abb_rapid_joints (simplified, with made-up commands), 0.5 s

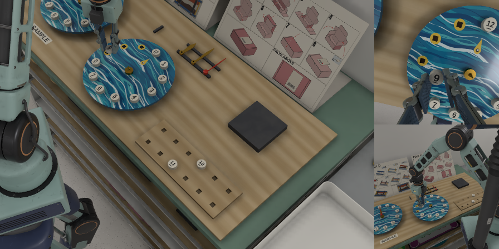R joints -57 34 -5 103 4 44 -3, 325 391 109, -1 -1 -100, 80 -60 0, 24. Torso joints 427. Base. Camera 187 -651 1192, 20 53 -83, 94 -35 0
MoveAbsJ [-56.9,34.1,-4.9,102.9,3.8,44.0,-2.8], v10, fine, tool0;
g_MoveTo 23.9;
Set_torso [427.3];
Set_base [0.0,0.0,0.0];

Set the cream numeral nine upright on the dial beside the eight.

MoveAbsJ [-58.6,40.0,-3.7,98.0,3.5,42.5,-1.7], v100, fine, tool0;
g_MoveTo 0.3;
Set_base [0.1,0.1,0.0];
